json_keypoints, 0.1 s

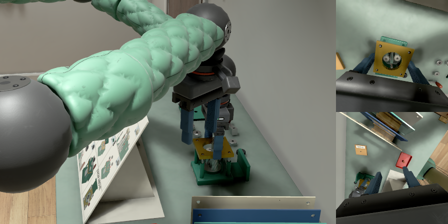R 789 -111 312, 0 0 -100, -77 -64 0, 58. L 873 198 93, 0 0 -100, -8 100 0, 90. Camera 647 -1041 845, 8 88 -46, 100 -7 2
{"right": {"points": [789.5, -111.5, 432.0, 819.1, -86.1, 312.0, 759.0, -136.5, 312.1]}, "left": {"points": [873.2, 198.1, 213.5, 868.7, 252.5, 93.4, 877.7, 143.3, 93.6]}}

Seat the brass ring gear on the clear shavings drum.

{"right": {"points": [789.6, -111.4, 432.0, 819.2, -86.0, 311.9, 759.1, -136.5, 312.0]}, "left": {"points": [873.1, 198.6, 209.2, 869.0, 248.3, 89.2, 877.2, 149.0, 89.2]}}
